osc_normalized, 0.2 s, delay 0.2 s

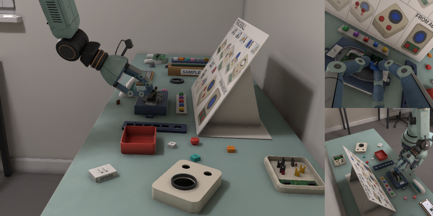R 471 227 72, 84 -18 -51, -25 -97 -6, 12, tips 0 -27 146, 6 3 146, -8 4 146. Base. Camera 271 -725 375, 24 91 -35, 97 -24 2

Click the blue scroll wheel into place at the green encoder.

[0.016, -0.004, -0.012, 0.000, 0.000, 0.000, 1.00, 0.000, 0.000, 0.000, 0.000, 0.000, 0.000, 0.000, 0.000, 0.000, 0.000, 0.000, 0.000]
